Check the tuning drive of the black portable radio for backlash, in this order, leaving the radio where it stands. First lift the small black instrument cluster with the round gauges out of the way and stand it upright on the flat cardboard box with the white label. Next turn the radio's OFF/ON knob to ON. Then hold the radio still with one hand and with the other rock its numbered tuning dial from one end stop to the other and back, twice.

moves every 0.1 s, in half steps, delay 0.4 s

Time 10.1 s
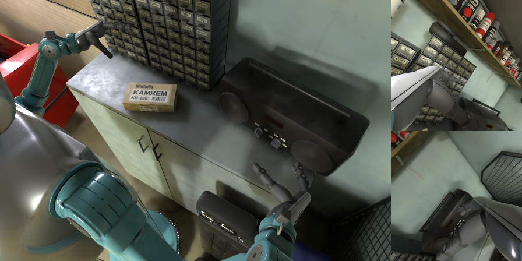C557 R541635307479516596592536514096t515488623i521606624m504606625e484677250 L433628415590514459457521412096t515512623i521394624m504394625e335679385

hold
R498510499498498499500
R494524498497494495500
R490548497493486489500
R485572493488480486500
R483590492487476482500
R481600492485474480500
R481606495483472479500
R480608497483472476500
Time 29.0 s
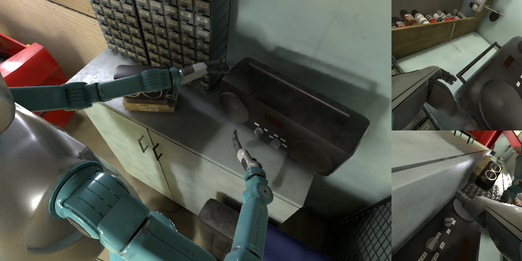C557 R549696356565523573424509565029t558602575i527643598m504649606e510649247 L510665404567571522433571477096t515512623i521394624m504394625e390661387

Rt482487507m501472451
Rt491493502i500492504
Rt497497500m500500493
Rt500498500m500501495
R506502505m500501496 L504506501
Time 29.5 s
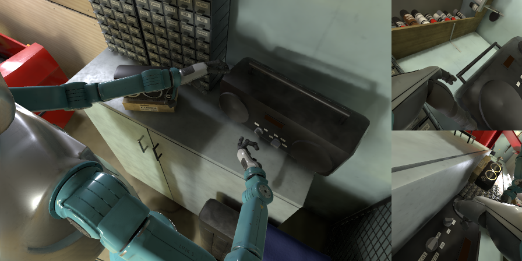C557 R549696356565523573424509565000t535582594i529615619m505540574e510649247 L510665404567571522433571477096t515512623i521394624m504394625e390661387

R517502517 L513516503e508494499
R527500527 L519526505e513488500
R532500531 L518530507e514488498
R530500529 L513528506e511492496
R524500527 L510524503e509496495
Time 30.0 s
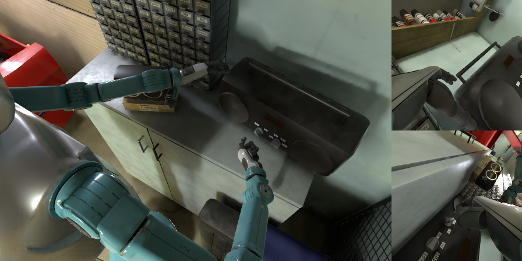C557 R550696357565522573424509565000t533578594i529610621m506540564e510650249 L511666405567571522433571477096t515512623i521394624m504394625e391661387

R519496518 L506522499e507498495
R515492507 L503522500e502502494
R514488498 L500516500e501502496
R512486494 L500512500e501502498
R513484493 L502510501m500503501e501500498
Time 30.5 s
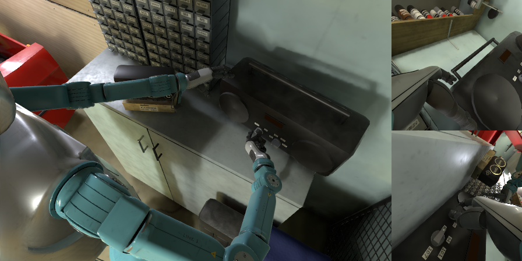C557 R557696364565522573424509565000t533578595i529610621m506540564e514651257 L515673406567571523433571477096t515512623i521394624m504394625e394659386

R513486490 L502510501500498503500i500503501m500504501e502500501
R514490488i498497501 Li500504501m500505501e502498501
R517496488i498496501 Li500505502
R517502488 Lm501506502
R513508490i499495502 Li500506502m501507502
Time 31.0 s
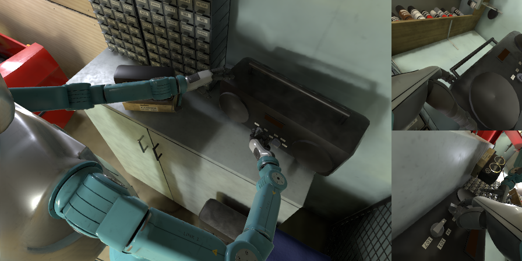C557 R560692363565522573424510565000t533578595i530613620m506540564e515648257 L515674406568570523434572477096t515512623i521391623m504390624e394660385

R511510493
Ri501494502 Li500506502m501507501
R497500495 Lm500508501
R482494491i502492503 Li500507502
R490502474i502493503 L502510501m500508502
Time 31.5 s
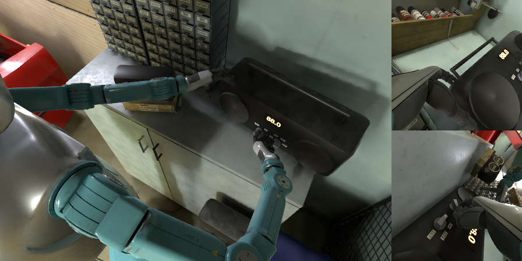C557 R563692361565522573424509565000t533578595i527613620m506540564e515648257 L515674406568569523434572477096t515512623i521392623m504391625e394660385

R514522450498500499500i502496502
R542538441i502497501 Lm501508502
R553538453i501502499 Li501507502
R550528476i500504498 Lm501508501
R539516503i500504498 Lm501508501
